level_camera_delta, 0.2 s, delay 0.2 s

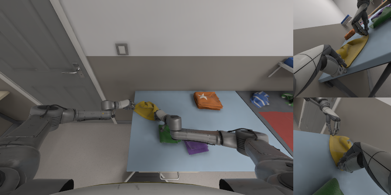R 82 720 405, -11 98 18, -50 -21 84, 0, tips 18 48 134, 24 56 136, 6 51 135, -11 51 132. L -125 725 519, 41 88 26, -83 47 -30, 1, tips 17 -42 135, 25 -59 136, 6 -59 137, -11 -51 131. Base. Head 0 48. Camera 1498, 0 74 67, 100 0 0

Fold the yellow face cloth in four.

R500496500499501499500t503521491i497485494m499494497r500500500 L499498499499499502499t502484494i498510496m500507497r500500500 B500500500
